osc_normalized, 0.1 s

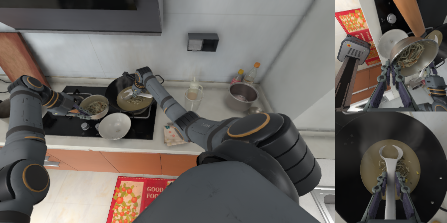R 697 -324 969, 51 3 -86, 35 -92 17, 20. L 640 -37 1056, -9 -40 -91, 60 -75 28, 2. Camera 113 -52 1570, 46 -42 -79, -67 -74 0

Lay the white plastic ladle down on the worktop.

[-0.029, -0.021, 0.031, 0.074, -0.048, -0.016, 1.00, 0.000, 0.000, 0.000, 0.000, 0.000, 0.000, 1.00]
